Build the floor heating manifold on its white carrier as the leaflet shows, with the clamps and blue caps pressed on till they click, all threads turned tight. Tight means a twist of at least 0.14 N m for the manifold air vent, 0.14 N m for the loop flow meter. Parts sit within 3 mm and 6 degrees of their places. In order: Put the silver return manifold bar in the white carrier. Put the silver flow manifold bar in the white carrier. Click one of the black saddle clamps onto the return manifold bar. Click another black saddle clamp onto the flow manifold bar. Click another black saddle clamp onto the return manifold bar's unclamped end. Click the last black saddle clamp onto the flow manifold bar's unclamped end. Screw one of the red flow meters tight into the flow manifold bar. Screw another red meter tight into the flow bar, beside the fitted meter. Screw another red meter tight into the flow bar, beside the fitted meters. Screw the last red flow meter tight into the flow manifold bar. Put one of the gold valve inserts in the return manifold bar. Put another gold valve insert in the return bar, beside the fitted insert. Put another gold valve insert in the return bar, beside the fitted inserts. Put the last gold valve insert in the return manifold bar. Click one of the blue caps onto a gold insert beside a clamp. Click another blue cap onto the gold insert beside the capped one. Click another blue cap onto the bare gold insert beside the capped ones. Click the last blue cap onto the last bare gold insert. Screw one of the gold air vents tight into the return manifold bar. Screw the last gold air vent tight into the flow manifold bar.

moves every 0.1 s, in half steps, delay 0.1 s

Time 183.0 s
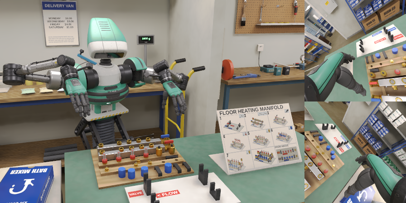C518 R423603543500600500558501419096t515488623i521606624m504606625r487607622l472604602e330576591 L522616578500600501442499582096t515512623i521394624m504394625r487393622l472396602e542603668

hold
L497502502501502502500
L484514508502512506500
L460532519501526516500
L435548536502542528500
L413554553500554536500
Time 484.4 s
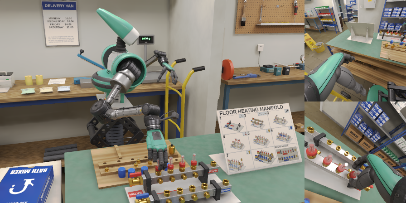C518 R507646504499600500529500404034t515522624i524571625m506571626r490540566l479540560e437619581 L523614715474584453415503553096t515512623i521394624m504394625r487393622l472396602e460617799

R494498499500476500500
R499498498500488500500
R500500500
hold
R500500500
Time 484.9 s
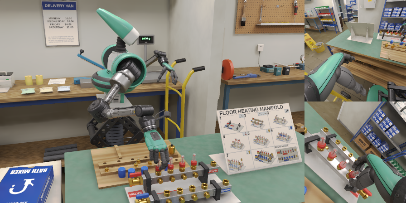C518 R507646504500600499548499412034t515522624i524571625m506571626r490540566l479540560e435619582 L523614715474584453415503553096t515512623i521394624m504394625r487393622l472396602e460617799

R500496500t500497500i500502500m500503500
R498482501t500495500i500505500m500505500
R495462503502498499500
R482442509502492499500e496494498
R464430519500484500500e493504507
R432446535500472500500
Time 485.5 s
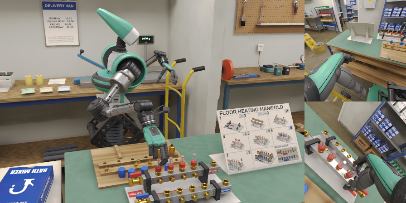C518 R504637505500600499551499414043t515518624i524576625m506576626r490540566l479540560e434618582 L523614715474584453415503553096t515512623i521394624m504394625r487393622l472396602e460617799

R403474550501460502500
R388508555501454502500
R386530556502454499500e456532578
R390550554502456499500e474544580
R394560554503456501500e478534575
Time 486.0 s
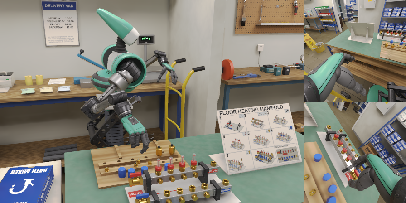C518 R479636518500600499578499437043t515518624i524576625m506576626r490540566l479540560e422625600 L523614715474584453415503553096t515512623i521394624m504394625r487393622l472396602e460617799

R398568553503456501500
R402568551503458501500
R412564544501464502500
R428554536500470500500e505520533
R450542526502478499500e521530517
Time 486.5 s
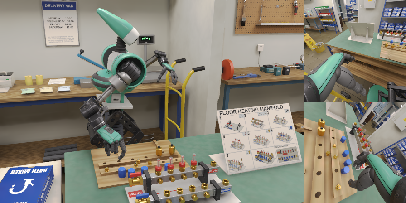C518 R454652530500600499595500469043t515518624i524576625m506576626r490540566l479540560e418629614 L523614715474584453415503553096t515512623i521394624m504394625r487393622l472396602e460617799

R469530518503486501500e524528508
R484516508e514514503
R492504503501498502500
hold
hold
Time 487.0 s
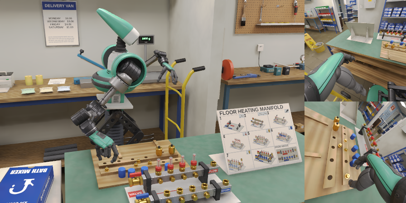C518 R448657533500600499597500477044t515518624i524576625m506576626r490540566l479540560e421632615 L523614715474584453415503553096t515512623i521394624m504394625r487393622l472396602e460617799

hold
R502516499t500505500i500497500m500497500e513512501
R501532497t500507500i500495500m500494500e518518502
R499540498i500495500e516516506
R499538498t500505500i500495500m500494500e518516505
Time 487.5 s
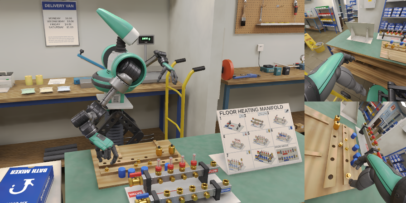C518 R448661533500600500597500477035t515523624i524573625m506572626r490540566l479540560e423635616 L523614715474584453415503553096t515512623i521394624m504394625r487393622l472396602e460617799

R500534500t500504500i500495500m500494500e518514505
R502528499t500504500i500495500m500494500
R500516500t500504500i500495500m500494500
Rt500505500i500495500m500494500
Rt500505500i500495500m500494500
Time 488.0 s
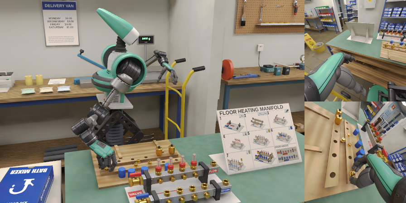C518 R448668533500600500597500477020t515529625i524565625m506563626r490540566l479540560e426637616 L523614715474584453415503553096t515512623i521394624m504394625r487393622l472396602e460617799

Rt500505500i500495500m500494500
Rt500505500i500495500m500494500
Rt500500499i500495500m500499500
Ri500494500
Ri500494500m500500499
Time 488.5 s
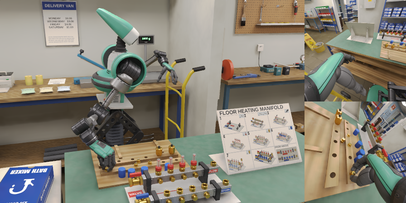C518 R448668533500600499597500477011t515532625i524558626m507558626r490540566l479540560e426637616 L523614715474584453415503553096t515512623i521394624m504394625r487393622l472396602e460617799

Rt501507499i499499499m500496498r500500499l500500499
Rt501509498m500495498r500500497l500500498
R500496500t501507499l500500497
R500482500i500498499r500500497
R502462499i500497499r500501498l500500498
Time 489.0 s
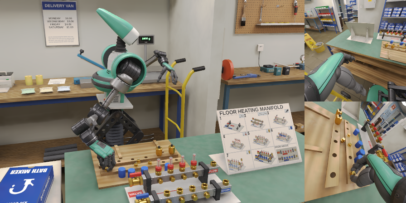C518 R448668533500600500597500477009t516533624i524558626m507557626r490540564l479540557e426636616 L523614715474584453415503553096t515512623i521394624m504394625r487393622l472396602e460617799

R509442492t500506499r500501498l500501498
R521428481500502500500i499497499r500501498
R542422462500506500500r500501498l500500498
R564424445500508500500r500501498
R582434431500508500500t499507498
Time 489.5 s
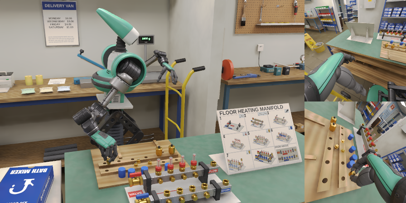C518 R454651528500600499597500475009t516533625i524558625m507557626r490541560l478540554e426632606 L523614715474584453415503553096t515512623i521394624m504394625r487393622l472396602e460617799

R587446425500510500500
R592456422498510501500r500500499l501501499e547474419
R596464420497512499500t500508498i499496499m499495498
R597472419499512498500r500501498l500501499
R597480419499512498500
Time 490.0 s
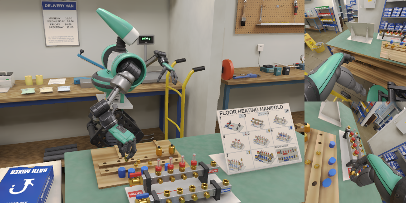C518 R478639508500600500594500466009t515533625i524557625m506557626r490542559l479541553e437624585 L523614715474584453415503553096t515512623i521394624m504394625r487393622l472396602e460617799

R598490416498512501500
R598500416498512501500
R594514418497512499500
R591526423497510499500
R573540437496508501500
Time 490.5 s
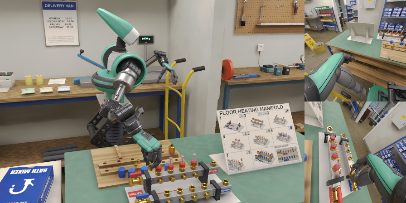C518 R503639487500600501590501457009t515533625i523557626m506557626r490543558l478541553e457611569 L523614715474584453415503553096t515512623i521394624m504394625r487393622l472396602e460617799

R553550453496506501500
R527550472
R511538488497502499500
R501524497
hold
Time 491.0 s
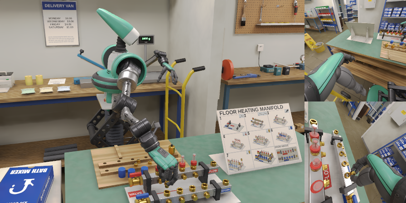C518 R513650478499600500589501454009t515533625i523557626m506557626r490543558l478541553e467606566 L523614715474584453415503553096t515512623i521394624m504394625r487393622l472396602e460617799

R500502500
hold
hold
hold
R500512500
R501524502501502502500
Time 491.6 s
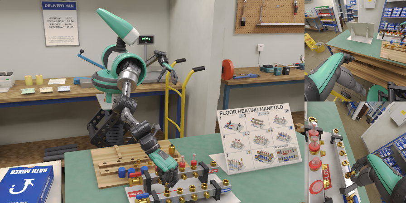C518 R513650478500600499589500454009t515533625i523557626m506557626r490543558l478541553e467607566 L523614715474584453415503553096t515512623i521394624m504394625r487393622l472396602e460617799

R501528502
R501522502
R500512500
hold
Rt499508498i500497499l500500499
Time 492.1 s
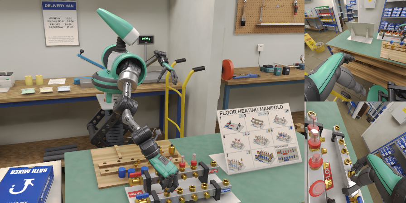C518 R513656478499600500588501453009t515533625i523557626m506557626r490543558l478541553e468608567 L523614715474584453415503553096t515512623i521394624m504394625r487393622l472396602e460617799

hold
R500500500t499506498m500496498
Rt500502500i500499500m500499500l500500501
R498498501t501499500i499501500m500501500l500500501
Rt501499500i499502500
